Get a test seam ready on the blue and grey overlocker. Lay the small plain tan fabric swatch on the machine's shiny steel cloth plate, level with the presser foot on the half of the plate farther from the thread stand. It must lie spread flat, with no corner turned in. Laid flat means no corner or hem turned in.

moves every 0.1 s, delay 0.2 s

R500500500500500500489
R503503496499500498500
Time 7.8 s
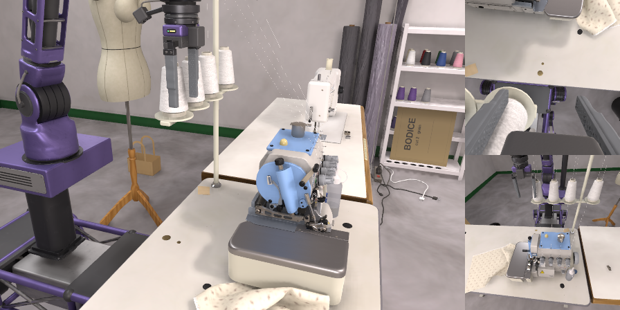C523 R476546435501600500468500405080e401476479

R507507490498499496484
R506514482498498494500
R503522475498496492489
R496530471497494491500
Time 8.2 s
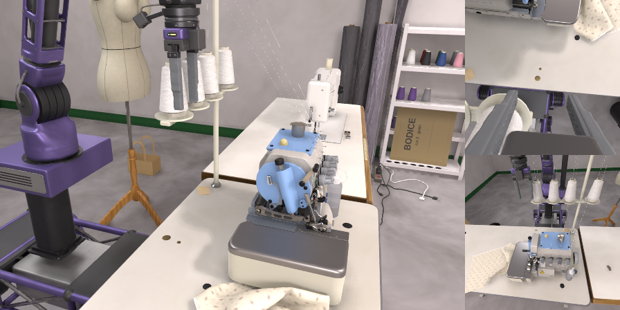C523 R478549431506600498469500405058e401476478

R489537471497493491489
R482541477498493491500
R478544484499494492489
R474544495499495495500
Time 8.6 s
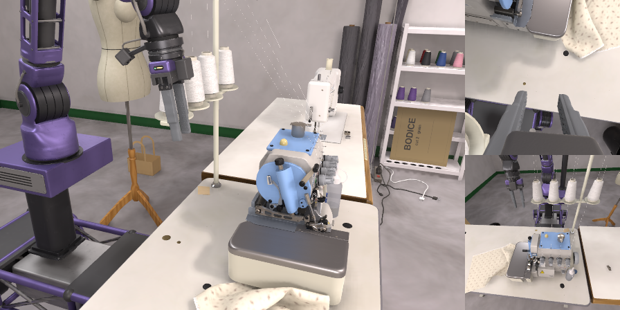C523 R475563420518598496477500403037e399476476

R472544503499495497489
R472542512499495497500
R473541519500496498500
R476539526500497500500
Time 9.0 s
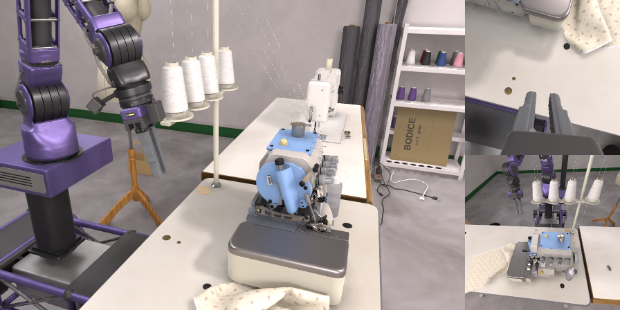C523 R464582419525597496485500401015e396476474

R480538531500497500500
R485535537500497500500
R490532541500497501500
R497528545500497502500
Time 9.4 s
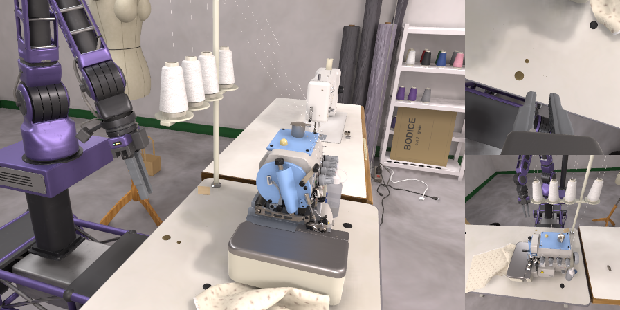C523 R454601433527596498490500400015e394475475

R503525547500498502500
R509522549500498501500
R514518549501498501500
R518515549501497500500
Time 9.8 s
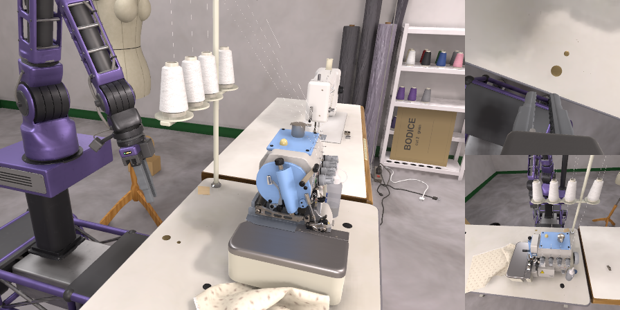C523 R454611450525597498494499400015e397476476

R521514548500497499500
R523512547500497498500
R525511547500497497500
R527511547500496495500
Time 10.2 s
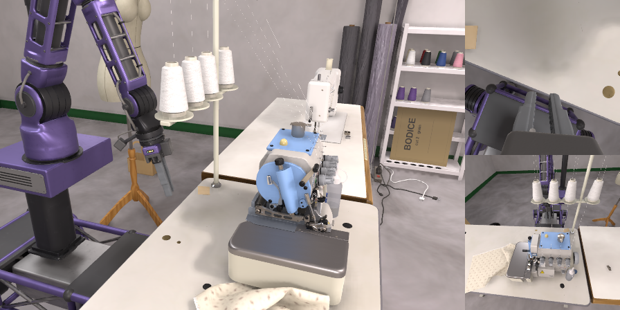C523 R462618471525597499498500400015e407478481

R528511547501495494500
R526510542501495493500
R522509535501495492500
R516506525501496493500
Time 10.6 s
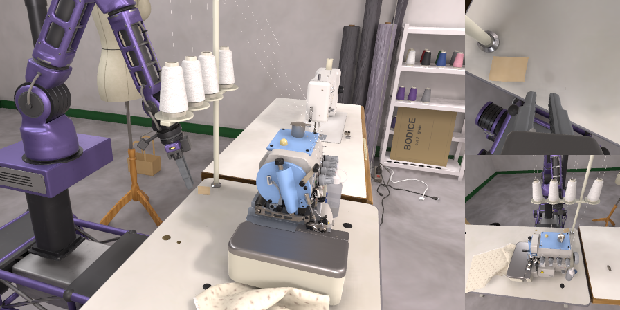C523 R475623493533594502505500400015e420483490

R511504517501497495500
R506502510
hold
R501500500
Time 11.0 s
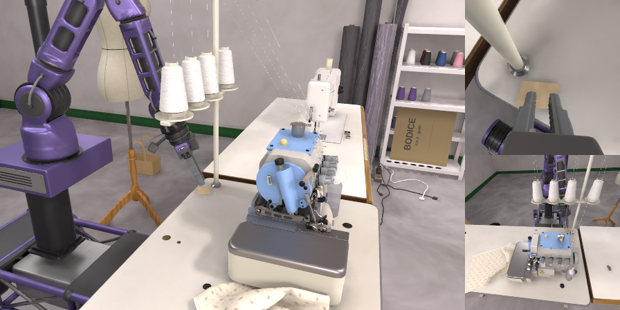C523 R480625501540592504509500400015e424485490

hold
R500500500
R500501500
R500504500
R501506500499500499500
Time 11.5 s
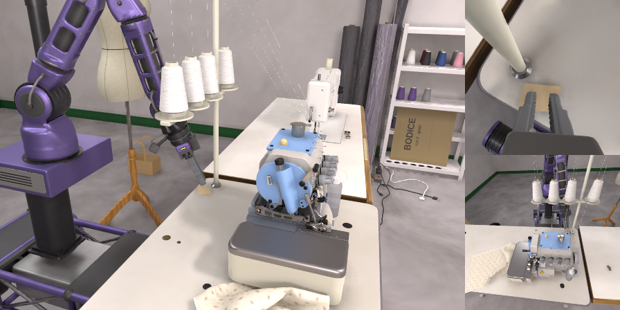C523 R480625501540592504509500400015e425486490

R501506501
R501505501
R501505501
R501506501
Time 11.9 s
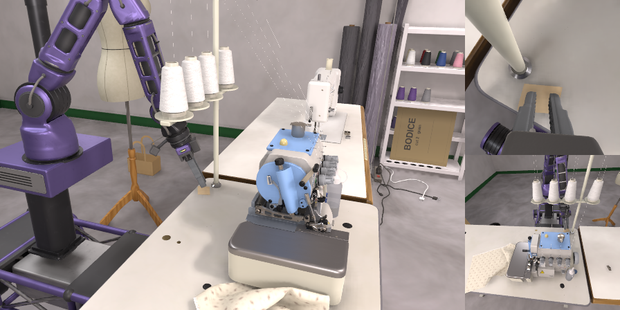C523 R481628502541591503509499400015e427488490

R501506500
R500505500
R500505500
R500506500
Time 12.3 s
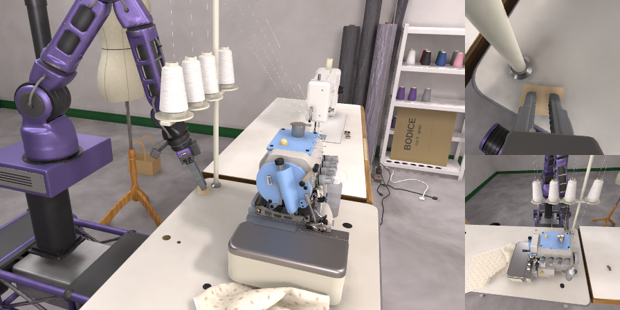C523 R481630502541591503509499400015e429489490

R500506500
R500500500
hold
hold
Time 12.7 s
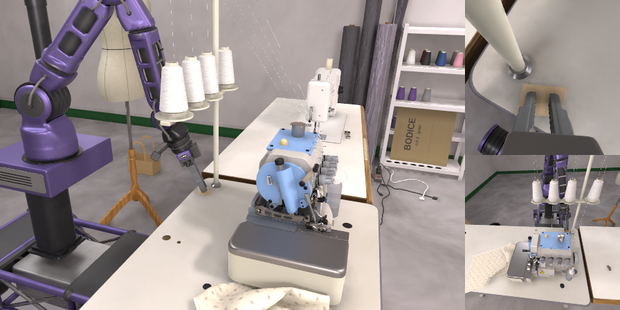C523 R481631502541591503509499400015e431490489

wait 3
R499502500
R499503500500499500497
R499503500500499500496
hold
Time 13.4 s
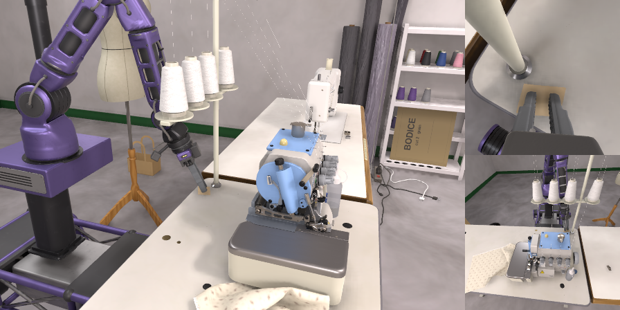C523 R481631502541591503509499400015e431490489

R499503500500500501497
hold
R500503500500500501504
R500503500500500501497
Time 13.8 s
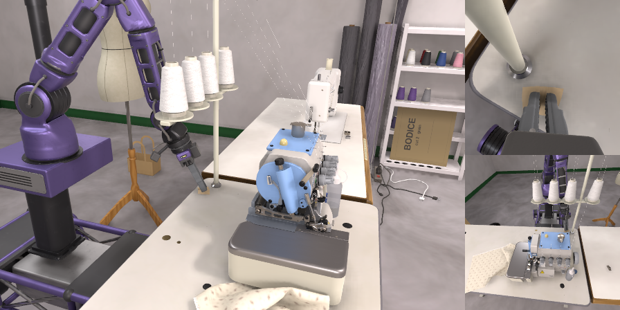C523 R481631502541591504510499400007e431490489

R499503500500500500497
hold
R499503500500500501506
R499503500500500501497
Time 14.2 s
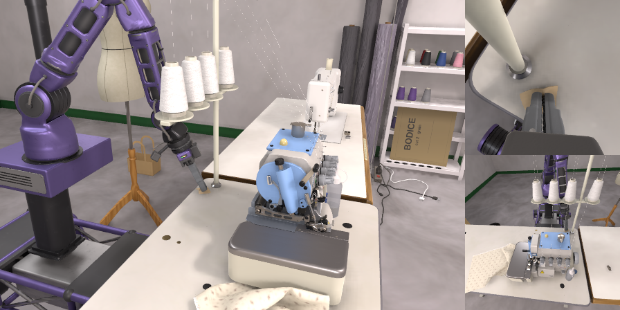C523 R481631502542591504510499400002e431490489

R500503500500500501497
hold
hold
hold
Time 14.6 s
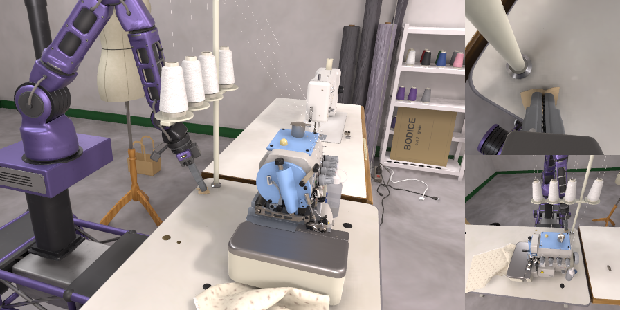C523 R481631502541591504510499400002e431490489

hold
R499497499501500500500
R499490497
R499483495
R498481494
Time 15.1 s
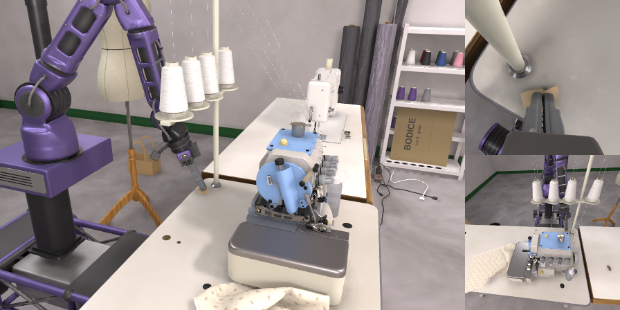C523 R481630501541591504510500400002e429489488

R498484494
R499490497
R499495499
hold
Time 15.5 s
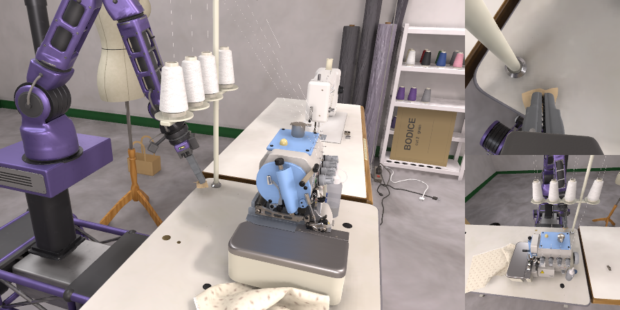C523 R480623499541591504510500400002e423485488

hold
hold
R500501492
R499501482500501499500
R497501472500501498500
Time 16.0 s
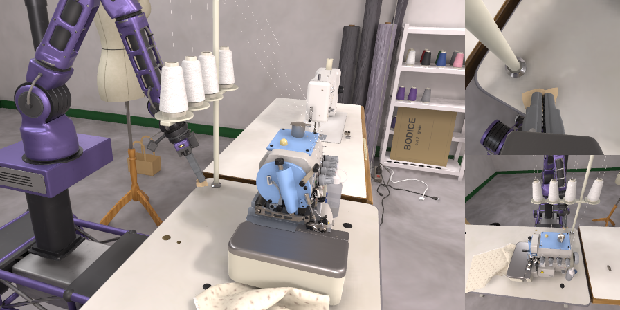C523 R480622499541591504510500400002e421484487

R496500464500501497500
R494500456501501496500
R493500451501501496500
R492498449501501496500
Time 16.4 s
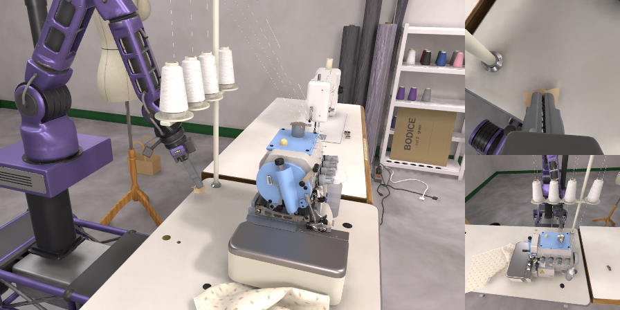C523 R479623485544590503508500400002e418485473

R492496448500501496500
R492493448500501495500
R494491449500500496500
R498488449501500497500
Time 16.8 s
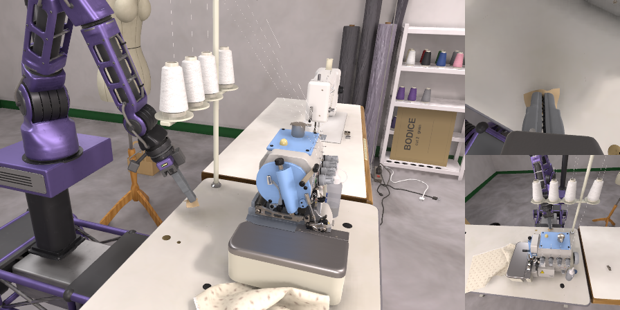C523 R475622463549587504508500400002e407487453

R502484450501499497500
R508480452500499498500
R515478455499499499500
R523478459500498500500
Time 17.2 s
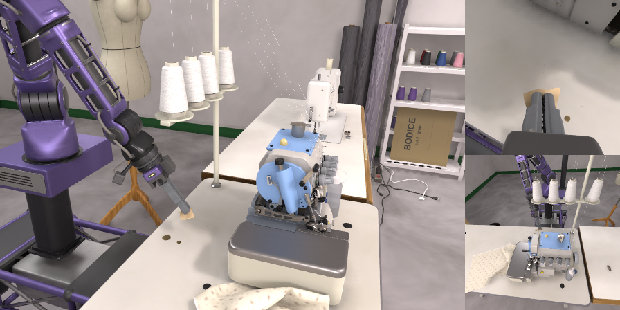C523 R475615442553585505509500400002e389491438

R527478462500498501500
R532480466500498502500
R536482469500498502500
R540485472500498502500
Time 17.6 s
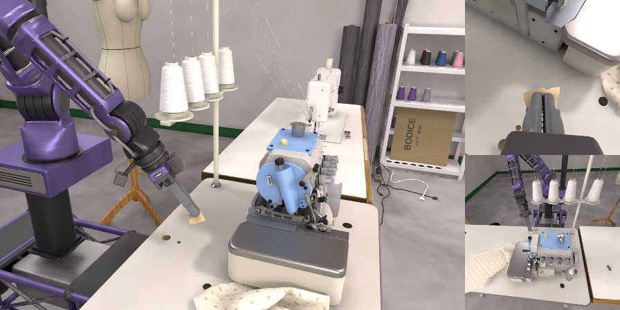C523 R485606424552585506512500401002e386497431

R542487475499498502500
R545491478499498501500
R547495480499499501500
R549499483
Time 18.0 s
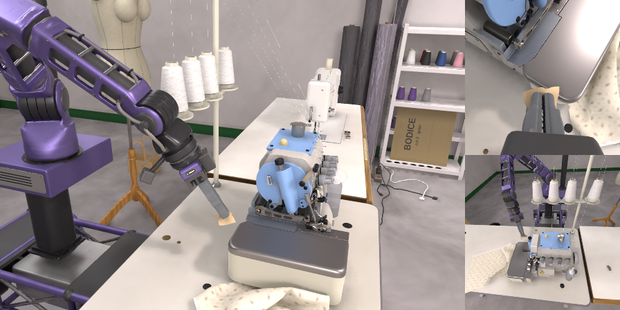C523 R500600414549587508515500401002e394503427

R551501486499499501500
R550504487
R549505490
R543505493
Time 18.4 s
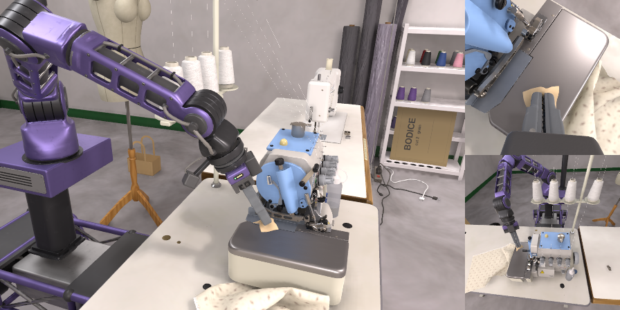C523 R521598406548588508517500401002e412515425

R535505496
R525504497
R516502499
R508501500
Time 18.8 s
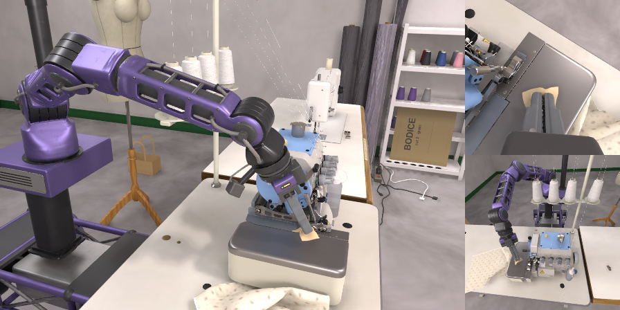C523 R540600403547588509517500401002e430529428

R502500500
hold
hold
hold
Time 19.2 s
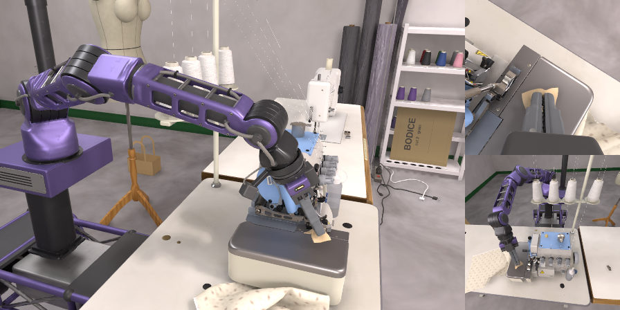C523 R544601403548587508517500401002e434533430

R500502500
R500505499
R499506499
R499506500
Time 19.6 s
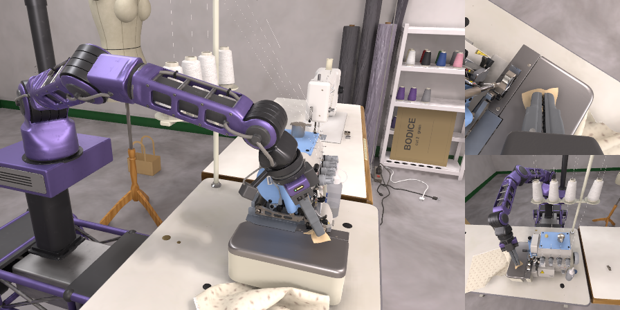C523 R544602403548587508517500401002e434533430

R500505500
R500506499
R500506500
R499506500
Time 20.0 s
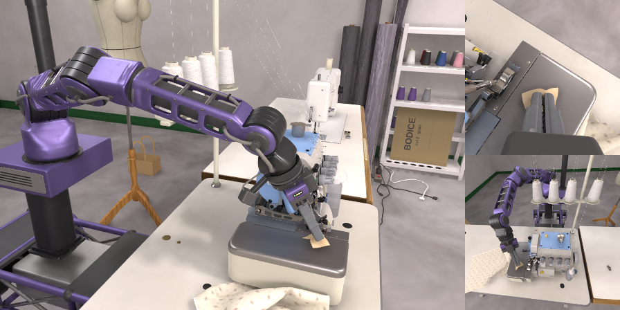C523 R544604403548587508517500401002e434534430

R499505500
R500505500
R500506500
R500506500
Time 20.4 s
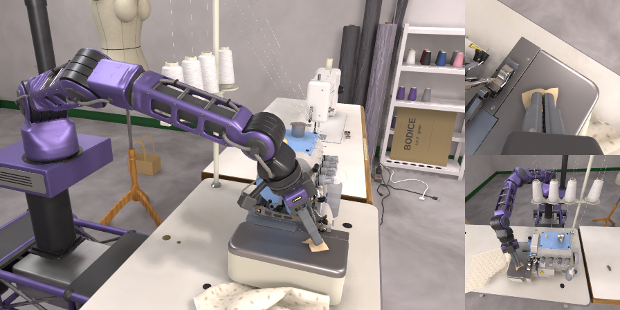C523 R544607403548587508517500401002e434535429

R500506500
R500500500
hold
hold
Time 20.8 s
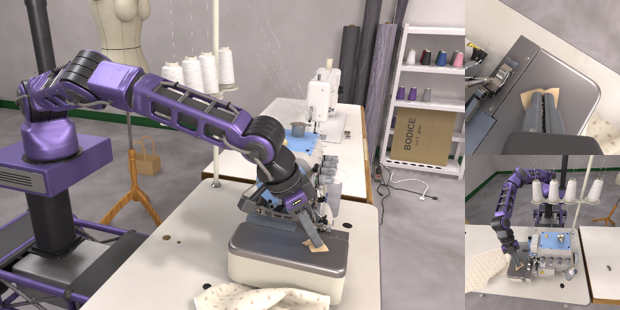C523 R544608402548587508517500401002e434536429

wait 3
R500502500
R500503500500500500519
R500504500
hold
hold
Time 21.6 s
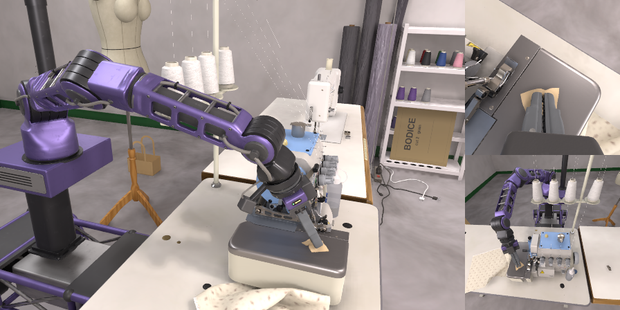C523 R544608402548587508517500401007e434536429

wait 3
R499495500
R498485500
R494474498
R488468495500500500530
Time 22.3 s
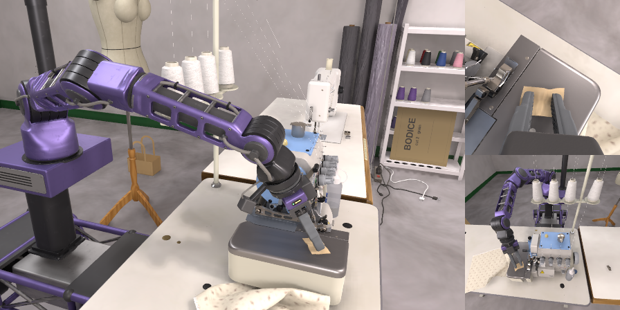C523 R544607402548587508517500401021e434535429

R480466491
R474465490501500500540
R474470490501500500537
R478477492
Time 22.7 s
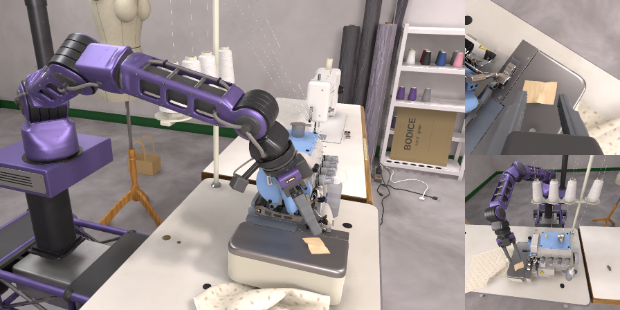C523 R539595400548587508517500401044e428527429

R484485494
R489489496
R495495499
hold
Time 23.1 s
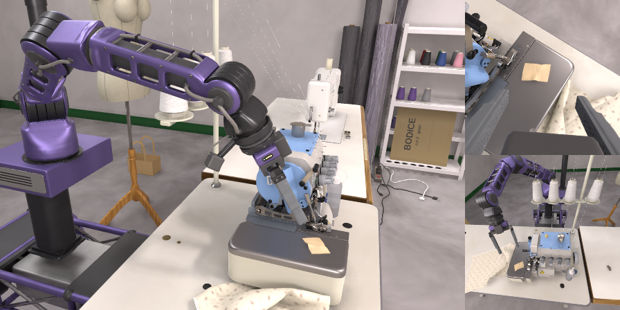C523 R528584397548587508517500401080e419518427

hold
hold
hold
hold
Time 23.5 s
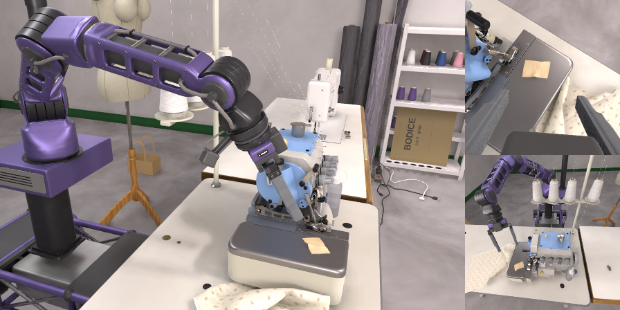C523 R528583397548587509517500401080e418517427

hold
hold
hold
hold
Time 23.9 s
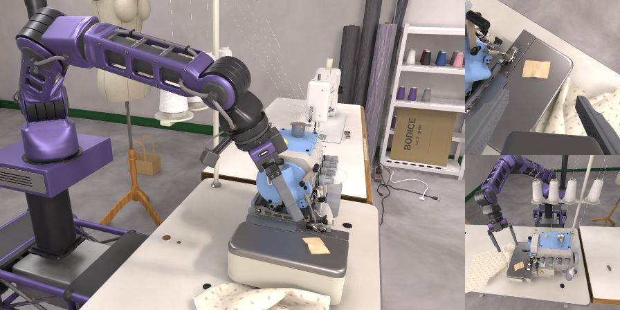C523 R528583397548587509517500401080e418517427

hold
hold
hold
hold
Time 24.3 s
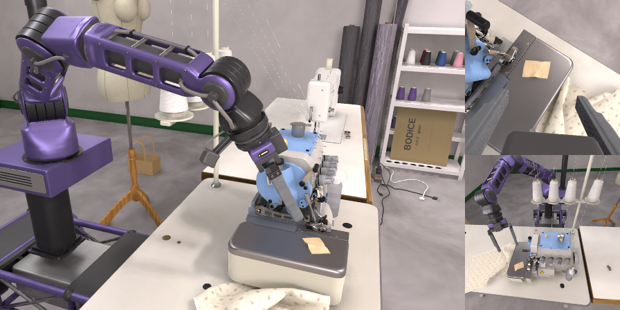C523 R528583397548587509517500401080e418517427

done
